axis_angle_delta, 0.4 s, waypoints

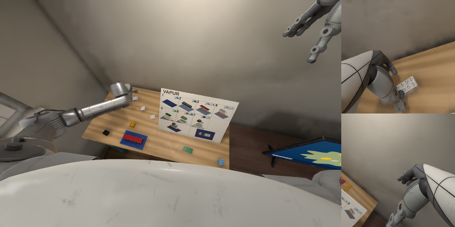R 510 -320 574, -1 -1 -100, 100 0 -1, 104, tips 9 -10 133, 25 112 135, 7 113 135, -11 113 131. L 661 356 52, 0 0 -100, -96 -28 0, 28, tips 15 -20 122, 16 -81 123, 7 -47 80, -11 -44 71. Base. Head 6 60. Camera 151 6 765, 48 5 -88, 10 -100 0

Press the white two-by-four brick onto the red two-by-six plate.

right position: 0.0 0.0 0.0
left position: -0.1 -0.1 -2.9; rotation: -1.00 0.02 0.00 0.5; gripper: 2.7; thumb: 0.0 0.0 0.0; index: 0.0 0.0 0.0; middle: 0.0 0.0 0.0; ring: 0.0 0.0 -0.1
base: 0.0 0.0 0.0
